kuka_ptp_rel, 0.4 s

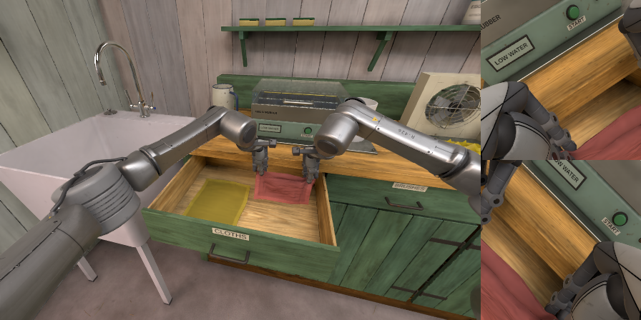R joints 43 76 -27 109 -125 87 -126, 599 -396 841, -1 -7 -100, 94 -34 1, 4, tips 16 33 135, 25 52 135, 7 53 136, -11 52 132. L joints 86 6 -55 52 -118 62 -152, 677 -261 841, -6 -13 -99, -82 57 -3, 0, tips 17 -40 136, 25 -56 136, 7 -57 136, -11 -51 132. Torso joints 534. Camera 141 -28 1254, 81 -23 -54, -28 -96 0

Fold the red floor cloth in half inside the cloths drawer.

R: GRIP(0.0)
L: GRIP(0.0)
